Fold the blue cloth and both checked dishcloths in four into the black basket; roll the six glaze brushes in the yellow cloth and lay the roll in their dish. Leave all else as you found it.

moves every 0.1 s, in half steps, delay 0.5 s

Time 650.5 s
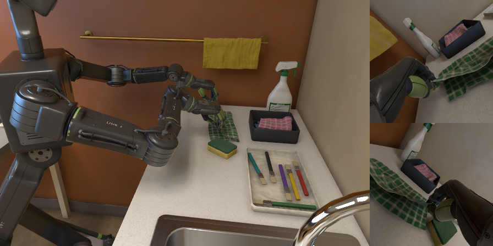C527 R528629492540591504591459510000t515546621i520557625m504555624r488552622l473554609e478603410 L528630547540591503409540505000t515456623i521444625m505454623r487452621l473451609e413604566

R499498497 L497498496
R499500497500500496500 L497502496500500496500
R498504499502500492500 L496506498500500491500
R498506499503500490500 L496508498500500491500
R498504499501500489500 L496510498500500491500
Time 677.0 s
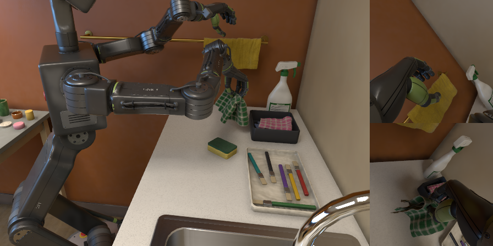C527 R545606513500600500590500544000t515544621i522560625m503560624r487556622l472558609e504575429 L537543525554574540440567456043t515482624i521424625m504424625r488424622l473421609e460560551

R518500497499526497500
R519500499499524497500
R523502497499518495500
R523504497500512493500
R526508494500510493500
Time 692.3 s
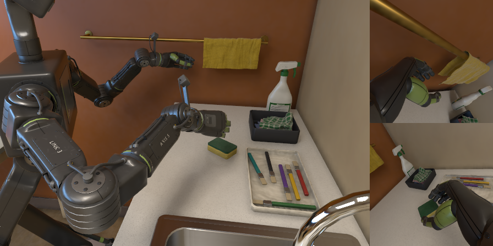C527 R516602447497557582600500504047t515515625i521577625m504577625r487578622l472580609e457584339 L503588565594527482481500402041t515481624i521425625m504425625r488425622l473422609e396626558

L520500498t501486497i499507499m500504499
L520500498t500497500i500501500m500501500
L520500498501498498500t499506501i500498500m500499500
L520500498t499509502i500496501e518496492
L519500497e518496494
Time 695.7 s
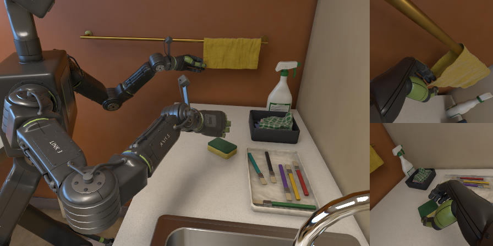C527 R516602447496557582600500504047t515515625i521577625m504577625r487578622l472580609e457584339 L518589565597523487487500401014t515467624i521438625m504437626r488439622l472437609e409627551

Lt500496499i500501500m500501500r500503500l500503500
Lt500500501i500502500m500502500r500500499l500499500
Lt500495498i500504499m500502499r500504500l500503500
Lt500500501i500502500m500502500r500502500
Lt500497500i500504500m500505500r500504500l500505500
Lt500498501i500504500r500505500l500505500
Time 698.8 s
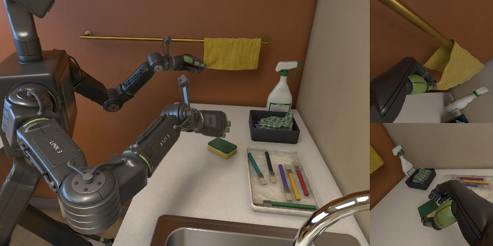C527 R516602447496557582600500504047t515515625i521577625m504577625r487578622l472580609e457584339 L517588558596524486485503401000t512458626i517448626m503452625r488453621l472451609e410627549

L494486478504508506500
L494486478504508506500
L494488478507508505500
L495488481507508505500
L494488482506508507500
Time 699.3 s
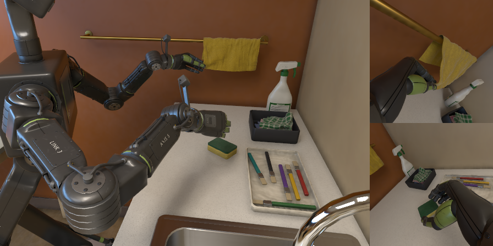C527 R516602447496557582600500504047t515515625i521577625m504577625r487578622l472580609e457584339 L516586552594530482480507402000t512458626i517448626m503452625r488453621l472451609e411626550

L496490488
hold
hold
hold
hold
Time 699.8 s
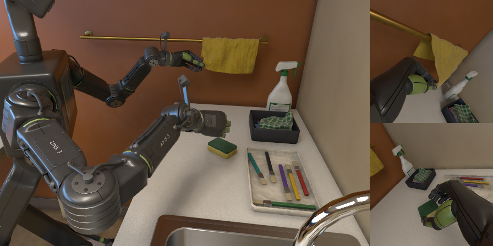C527 R516602447496557582600500504047t515515625i521577625m504577625r487578622l472580609e457584339 L515583546590536477472510405000t512458626i517448626m503452625r488453621l472451609e413623552

L496486488504506506500
L495474474510512513500
L496470468512514514500
L498472469512514514500
L500472470512514514500
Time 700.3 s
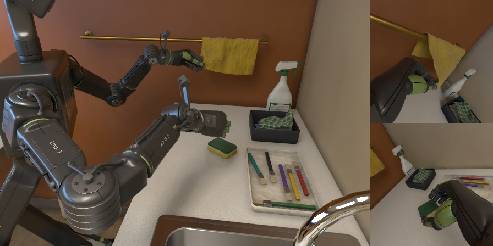C527 R516602447496557582600500504047t515515625i521577625m504577625r487578622l472580609e457584339 L515583545590537476470511405000t512458626i517448626m503452625r488453621l472451609e414622552

L499472471511514515500
L498472473511514515500
L498474473512514514500
L500474474512514514500
L502474475511514515500
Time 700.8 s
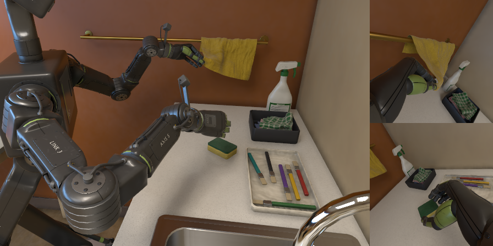C527 R516602447497557582600500504047t515515625i521577625m504577625r487578622l472580609e457584339 L515577537582549471459515410000t513458626i517448626m504452625r488453621l472451609e419615554

L501474477512514514500
L501476477512514512500
L503478477512512512500
L502476479514512512500e521458496
L504476480515512511500e519458495
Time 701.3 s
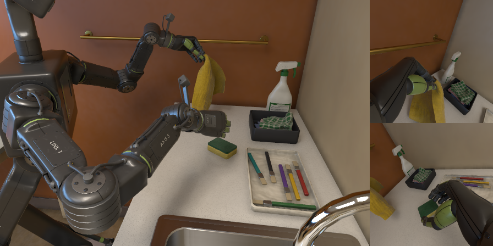C527 R516602447497557582600500504047t515515625i521577625m504577625r487578622l472580609e457584339 L515571530570563467445518418000t513458625i517448626m504452625r488453621l472451609e427605554

L506476481515512511500
L507478479515512511500
L506478481515512511500
L506478481515512511500
L506478481515512511500
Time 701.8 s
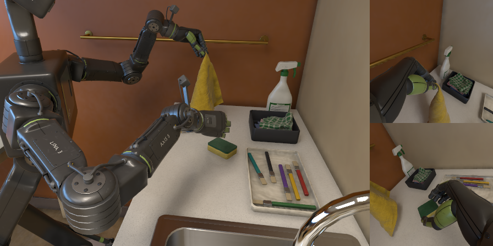C527 R516602447496557582600500504047t515515625i521577625m504577625r487578622l472580609e457585339 L516565524557575468433520428000t513457625i517448626m504452626r488453621l472451609e434594553

L506482481515512511500
L508484482515512511500
L508486482515512511500
L506486481515514511500
L506488481516514509500
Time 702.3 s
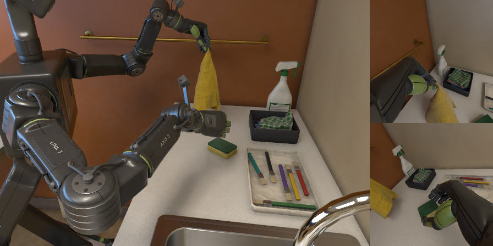C527 R516602447497557582600500504047t515515625i521577625m504577625r487578622l472580609e457584339 L518560518545585474424522439000t513457625i517448626m504452626r488453621l472451609e439584549

L505488483517512507500
L505490483519512506500
L506490481517512505500
L507492483517512507500
L507492483517514507500
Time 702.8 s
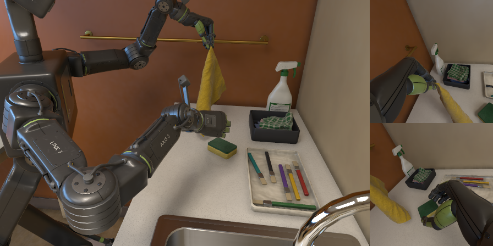C527 R516602447496557582600500504047t515515625i521577625m504577625r487578622l472580609e457584339 L520557513533593482414521453000t513457625i517448626m504452626r488453621l472451609e443574544

L507494483517514507500
L505496483515512506500
L501496492510506502500
hold
L497498503
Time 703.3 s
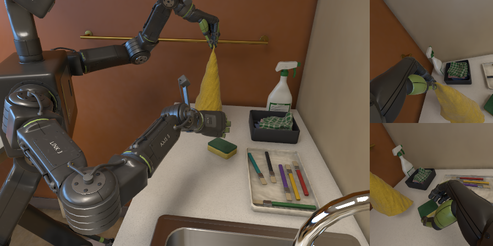C527 R516602447497557582600500504047t515515625i521577625m504577625r487578622l472580609e457584339 L523555508525597494408522467000t513457625i517448626m504452626r488453621l472451609e446567539

hold
hold
hold
hold
hold
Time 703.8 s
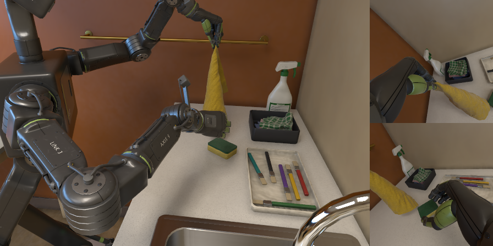C527 R516602447497557582600500504047t515515625i521577625m504577625r487578622l472580609e457584339 L524555505521598502405521475000t513457625i517448626m504452626r488453621l472451609e447564536

hold
hold
hold
hold
hold
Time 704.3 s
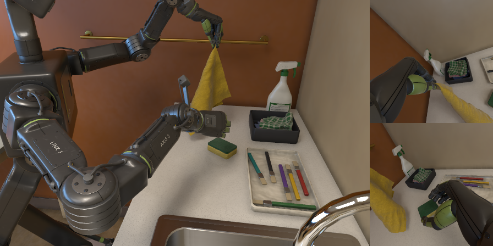C527 R516602447496557582600500504047t515515625i521577625m504577625r487578622l472580609e457584339 L524555506522598502406521475000t513457625i517448626m504452626r488453621l472451609e447564536

hold
hold
hold
hold
hold
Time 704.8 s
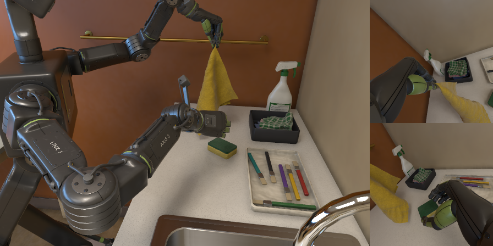C527 R516602447496557582600500504047t515515625i521577625m504577625r487578622l472580609e457584339 L524555506522598502406521475000t513457625i517448626m504452626r488453621l472451609e447564536

hold
hold
hold
hold
hold
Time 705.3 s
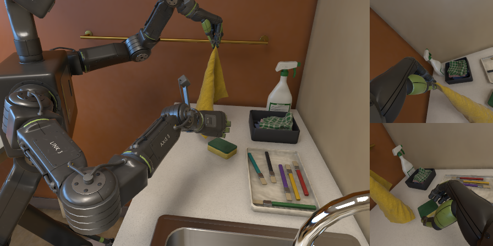C527 R516602447496557582600500504047t515515625i521577625m504577625r487578622l472580609e457584339 L524555506522598502406521475000t513457625i517448626m504452626r488453621l472451609e447564536

hold
hold
hold
hold
hold
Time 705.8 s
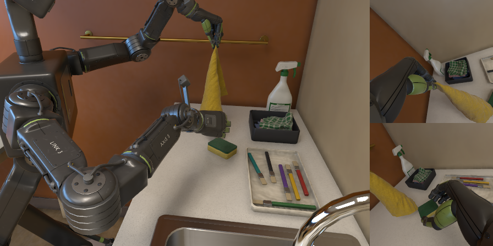C527 R516602447496557582600500504047t515515625i521577625m504577625r487578622l472580609e457584339 L524555506522598502406521475000t513457625i517448626m504452626r488453621l472451609e447564536

hold
hold
hold
hold
hold
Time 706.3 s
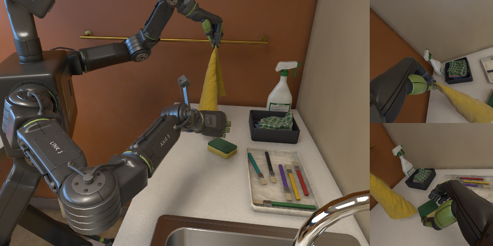C527 R516602447496557582600500504047t515515625i521577625m504577625r487578622l472580609e457584339 L524555506522598502406521475000t513457625i517448626m504452626r488453621l472451609e447564536

hold
hold
hold
hold
hold
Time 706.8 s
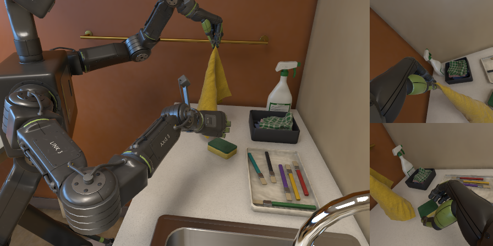C527 R516602447496557582600500504047t515515625i521577625m504577625r487578622l472580609e457584339 L524555506522598502406521475000t513457625i517448626m504452626r488453621l472451609e447564536

hold
hold
hold
hold
hold
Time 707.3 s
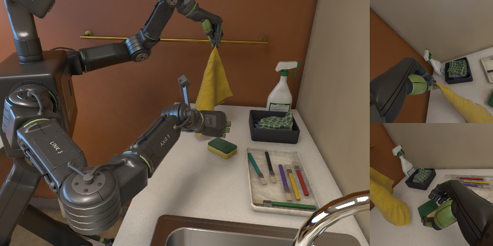C527 R516602447496557582600500504047t515515625i521577625m504577625r487578622l472580609e457584339 L524555506522598502406521475000t513457625i517448626m504452626r488453621l472451609e447564536

hold
hold
hold
hold
hold
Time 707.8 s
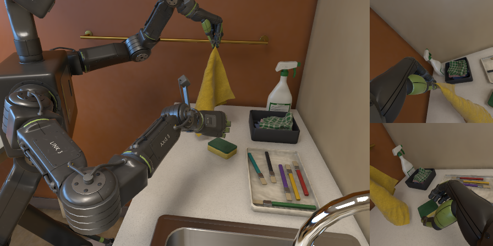C527 R516602447496557582600500504047t515515625i521577625m504577625r487578622l472580609e457584339 L524555506522598502406521475000t513457625i517448626m504452626r488453621l472451609e447564536

hold
hold
hold
hold
hold
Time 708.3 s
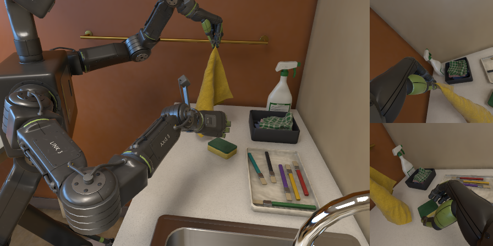C527 R516602447496557582600500504047t515515625i521577625m504577625r487578622l472580609e457584339 L524555506522598502406521475000t513457625i517448626m504452626r488453621l472451609e447564536

hold
hold
hold
hold
hold
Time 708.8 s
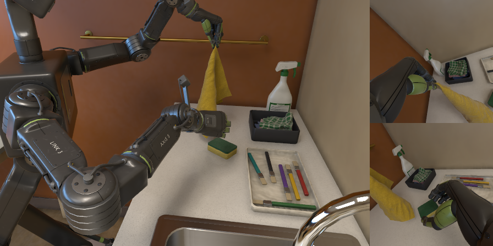C527 R516602447496557582600500504047t515515625i521577625m504577625r487578622l472580609e457584339 L524555506522598502406521475000t513457625i517448626m504452626r488453621l472451609e447564536

hold
hold
hold
hold
hold
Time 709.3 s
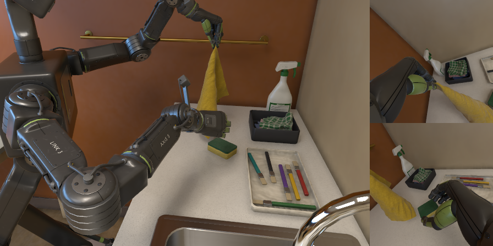C527 R516602447496557582600500504047t515515625i521577625m504577625r487578622l472580609e457584339 L524555506522598502406521475000t513457625i517448626m504452626r488453621l472451609e447564536

hold
hold
hold
L492496499500512500500
L486494496500522500500
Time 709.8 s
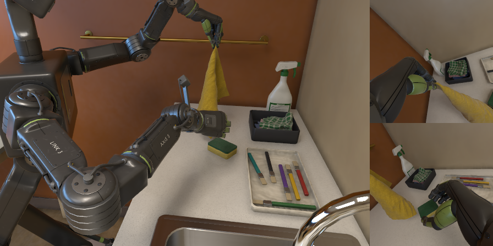C527 R516602447496557582600500504047t515515625i521577625m504577625r487578622l472580609e457584339 L524555506522598502406521475000t513457625i517448626m504452626r488453621l472451609e447564536

L486494496500524500500
L486496496500524500500m501507496
L486496496500526500500
L486494496500526500500
L486494496500526500500
L486496496500526500500
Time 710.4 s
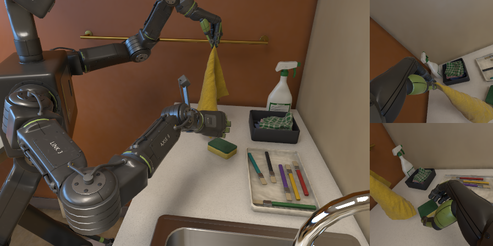C527 R516602447496557582600500504047t515515625i521577625m504577625r487578622l472580609e457584339 L523554505522598500403521485000t513457625i517448626m504452626r488453621l472451609e447564537

L486496496500524500500
L486494496500524500500
L486494496500524500500
L486494496500526500500
L486496496500526500500
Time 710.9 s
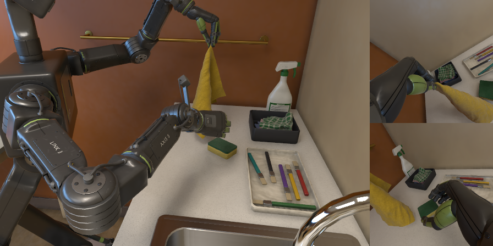C527 R516602447496557582600500504047t515515625i521577625m504577625r487578622l472580609e457584339 L520553503521598495403521509000t512457625i517448626m503452626r488453621l472451609e445566539

L486496496500524500500
L486496496500524500500
L487494495500526500500
L487494495500526500500
L486494496500524500500
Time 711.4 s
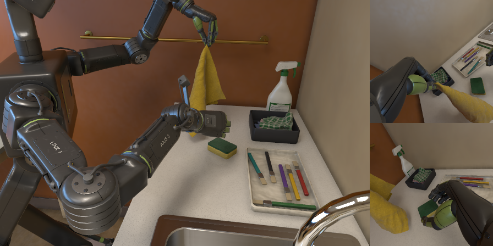C527 R516602447496557582600500504047t515515625i521577625m504577625r487578622l472580609e457584339 L517553501519598490408521532000t512457625i517449626m503451626r488453621l472451609e445567541

L486494496500524500500
L486496496500524500500
L486496496500524500500
L487494495500526500500
L487494495500526500500
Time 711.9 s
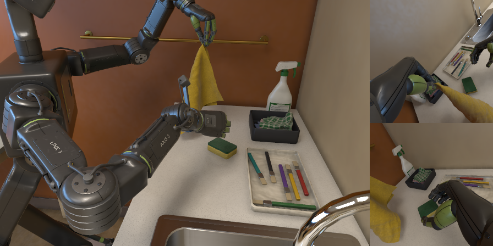C527 R516602447496557582600500504047t515515625i521577625m504577625r487578622l472580609e457584339 L514552499516598486418521553000t512457625i517449626m503451626r488453621l472451609e445567540

L487496495500524500500
L486496496500524500500
L486494496500526500500
L487494495500526500500e497482497
L485496494500524500500t506472489e497476503
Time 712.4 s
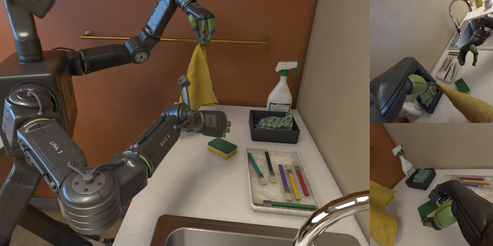C527 R516602447496557582600500504047t515515625i521577625m504577625r487578622l472580609e457584339 L511551498512598483432521571000t511457625i517449625m503451626r488453621l472451609e446566539

L486496496500524500500e496480498
L488494497500524500500e499478491
L492496499500514500500
L494498500500504500500
hold
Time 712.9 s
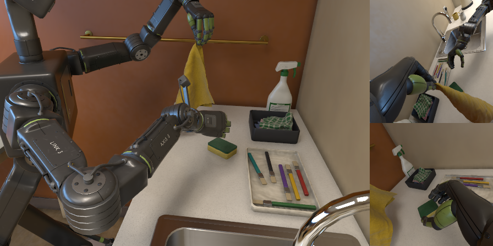C527 R516602447496557582600500504047t515515625i521577625m504577625r487578622l472580609e457584339 L508550496507598480451521585000t511457625i517449625m503451626r488453621l472451609e446563537

hold
hold
hold
B500500499
B497499491
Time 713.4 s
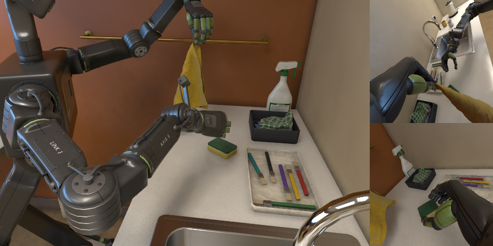C527 R516602447496557582600500504047t515515625i521577625m504577625r487578622l472580609e457585339 L506550495505598479463521590000t511457625i517450625m503451626r488453621l472451609e446559536

B493498476
B488497460
B483496447
B480496438
B479496434
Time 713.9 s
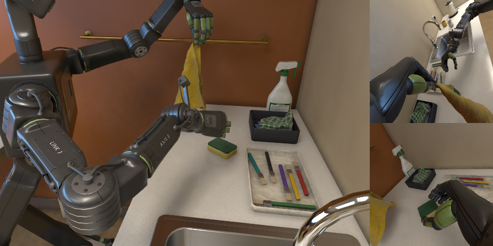C527 R516602447497557582600500504047t515515625i521577625m504577625r487578622l472580609e457585339 L506550494504598479463521590000t511457625i517450625m503451626r488453621l472451609e446559536

B480496434
B481496438
B484497448
B488498461
B493498476
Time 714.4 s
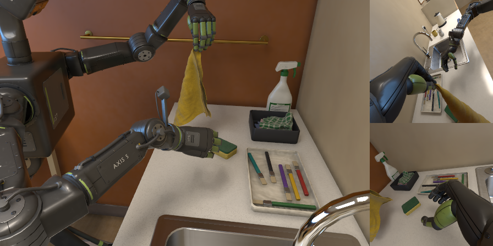C527 R506602418512557581599500485047t515515625i521577625m504577625r487578622l472580609e432584324 L505549466501598479480521596000t510457625i517450625m503450626r488453621l472451609e453559521

R500498504
hold
hold
hold
hold
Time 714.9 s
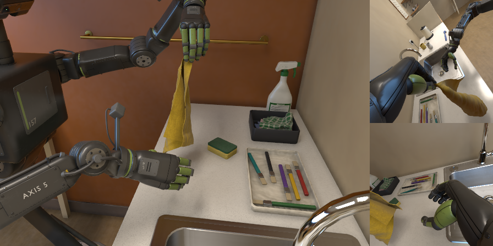C527 R489602390528557577594500466047t515515625i521577625m504577625r487578622l472580609e396585313 L498549438497598479499521598000t510457625i517450625m503450626r488453621l472451609e458559500

hold
hold
hold
hold
hold
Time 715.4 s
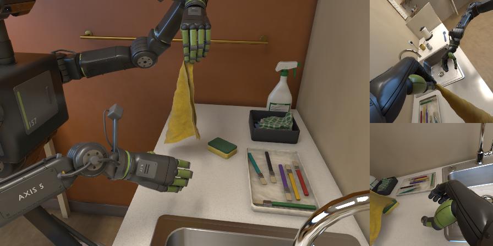C527 R490602389528557577594500466047t515515625i521577625m504577625r487578622l472580609e394585312 L499550437496598479500521598000t510457625i517451625m503450626r488453621l472451609e459559498

hold
hold
hold
hold
hold
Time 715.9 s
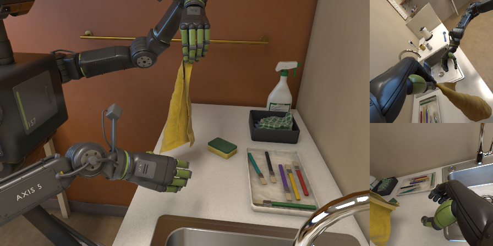C527 R489602389528557577594500466047t515515625i521577625m504577625r487578622l472580609e393584312 L499550437496598479500521598000t510457625i517451625m503450626r488453621l472451609e459559498

hold
hold
hold
hold
hold
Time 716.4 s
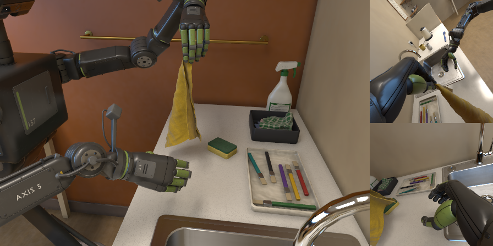C527 R489602389528557577594500466047t515515625i521577625m504577625r487578622l472580609e393584312 L498550437496598479500521598000t510457625i517451625m503450626r488453621l472451609e459559498

hold
hold
hold
hold
hold
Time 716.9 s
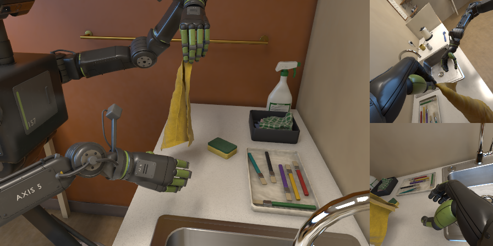C527 R489602389528557577594500466047t515515625i521577625m504577625r487578622l472580609e393584312 L498550437496598479500521598000t510457625i517451625m503450626r488453621l472451609e459559498

hold
hold
hold
hold
hold
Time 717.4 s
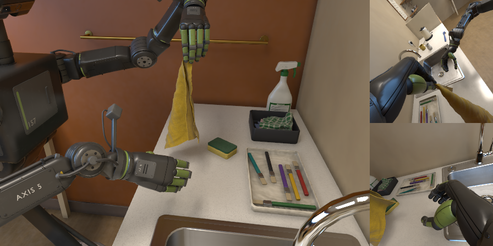C527 R489602389528557577594500466047t515515625i521577625m504577625r487578622l472580609e393584312 L498550437496598479500521598000t510457625i517451625m503450626r488453621l472451609e459559498

hold
hold
hold
hold
hold
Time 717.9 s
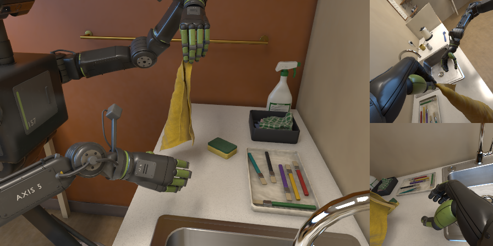C527 R489602389528557577594500466047t515515625i521577625m504577625r487578622l472580609e393584312 L498550437496598479500521598000t510457625i517451625m503450626r488453621l472451609e459559498

hold
hold
hold
hold
hold
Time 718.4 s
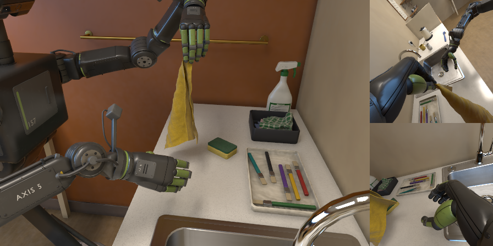C527 R489602389528557577594500466047t515515625i521577625m504577625r487578622l472580609e393584312 L498550437496598479500521598000t510457625i517451625m503450626r488453621l472451609e459559498

hold
R500494518504500498500t500506500i500495500m500495500r500495500l500495500
R502492534510498496500
R504492540512498496500i500495500m500495500r500495500l500495500
R506490540510498496500i500499500m499500500r500496500l500496500
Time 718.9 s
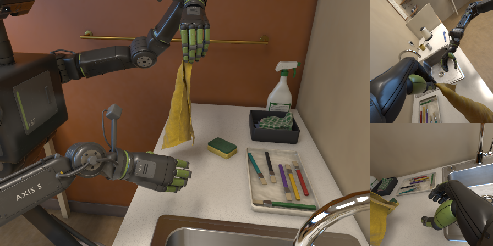C527 R489602389528557577594500466047t515515625i521577625m504577625r487578622l472580609e393584312 L498550437496598479500521598000t510457625i517451625m503450626r488453621l472451609e459559498

R504490540510498496500t500507499i500496500m500499500
R504490540512498496500t500503500i500498500m500498500
R504490540512498496500t500508498i500495499
R504492538510498496500t499499500i500501500
R504492538510498496500i500501500
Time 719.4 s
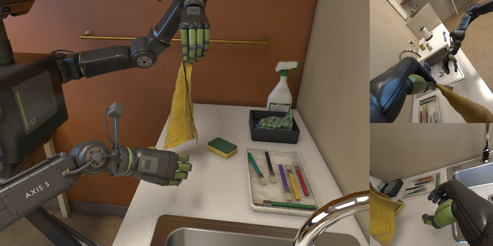C527 R490601396529551581594500467036t515521625i521572625m504572625r487573622l473575609e396587313 L498550437496598479500521598000t510457625i517451625m503450626r488453621l472451609e459559498

R504492536510498496500t500496501
R502494522
R498496508502500498500
hold
hold
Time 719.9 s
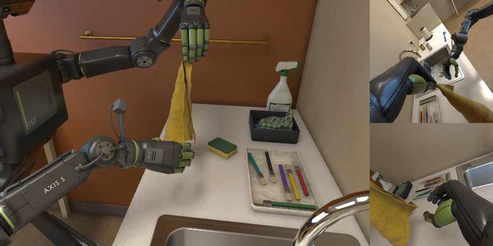C527 R492599406528542586595500469028t515526624i521569625m504570625r487571622l473573609e402592317 L498550437496598479500521598000t510457625i517451625m503450626r488453621l472451609e459559498

R498498502
hold
hold
hold
hold
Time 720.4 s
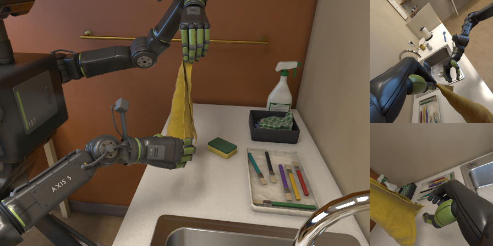C527 R493598410528538588595500469031t515524624i521570625m504570625r487571622l473573609e404595320 L498550437496598479500521598000t510457625i517451625m503450626r488453621l472451609e459559498

hold
hold
hold
hold
hold
hold
